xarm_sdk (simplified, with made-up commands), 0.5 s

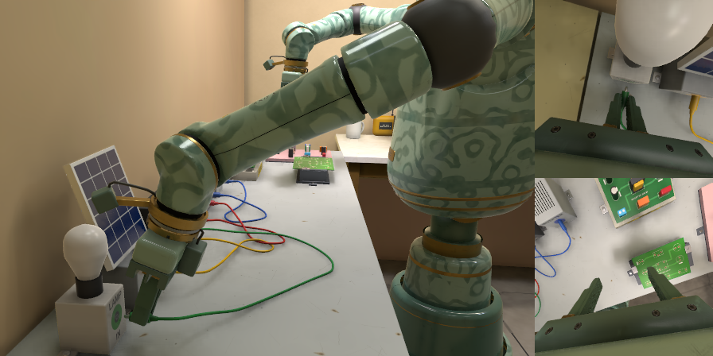R 385 -311 205, 8 -1 -100, -19 -98 0, 80. L 534 491 49, 35 -1 -94, -1 -100 1, 10. Base. Camera 337 984 358, 8 -96 -26, -100 -9 1
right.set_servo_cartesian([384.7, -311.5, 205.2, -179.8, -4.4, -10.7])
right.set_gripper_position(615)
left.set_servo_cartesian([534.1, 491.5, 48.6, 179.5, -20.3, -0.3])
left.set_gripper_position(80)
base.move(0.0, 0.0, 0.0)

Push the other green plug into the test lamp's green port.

right.set_servo_cartesian([384.7, -311.6, 205.2, -179.7, -4.3, -10.7])
left.set_servo_cartesian([563.3, 492.5, 50.0, 179.7, -21.2, -0.4])
left.set_gripper_position(0)
base.move(-0.4, -0.1, 0.1)
